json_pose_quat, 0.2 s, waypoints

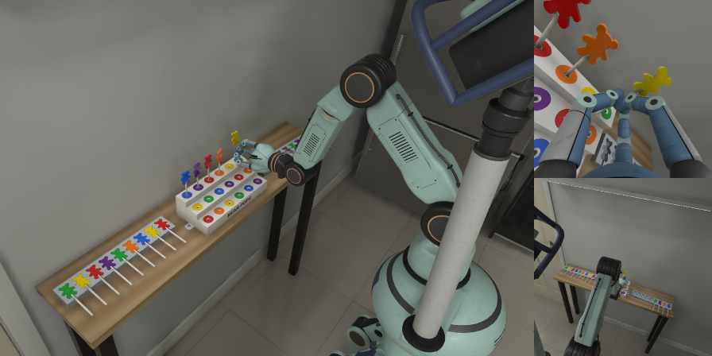R 632 32 143, 98 1 -22, 11 -89 45, 0, tips 0 -7 146, -7 -2 133, -7 7 145. Base. Camera -58 828 908, 44 -63 -64, -77 -63 9
{"arm": {"position": [0.632, 0.032, 0.143], "rotation": [0.142, 0.758, 0.189, 0.608], "gripper": 0.000, "thumb": [0.000, -0.007, 0.146], "index": [-0.007, -0.002, 0.133], "middle": [-0.007, 0.007, 0.145]}, "base": [0.000, 0.000, 0.000]}

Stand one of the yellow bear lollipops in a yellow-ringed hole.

{"arm": {"position": [0.640, 0.048, 0.146], "rotation": [0.144, 0.704, 0.176, 0.673], "thumb": [0.000, 0.004, 0.139], "index": [-0.006, -0.004, 0.134], "middle": [0.004, -0.002, 0.137]}}
